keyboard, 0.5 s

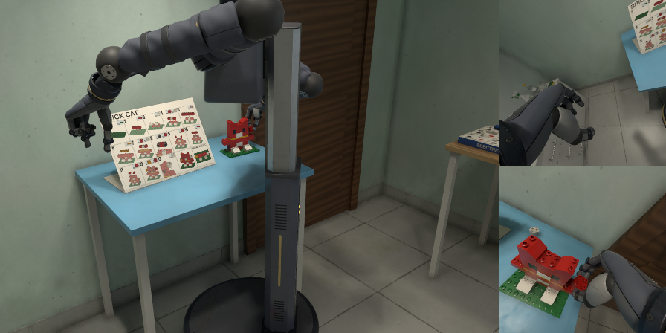R 4 621 1948, -17 98 -11, -55 0 84, 25, tips 15 25 124, 24 64 125, 6 65 125, -10 42 57, -22 42 52. L -361 349 968, 0 100 0, 88 0 -48, 31, tips 15 -15 124, 15 -78 125, 6 -43 74, -10 -40 66, -21 -40 59. Base. Camera 722, 0 39 92, 100 1 0

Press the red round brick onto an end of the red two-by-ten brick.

R> f9 x16 thumb 1 8 -3 index -1 -5 -1 middle 0 -4 -1 ring 0 1 -1
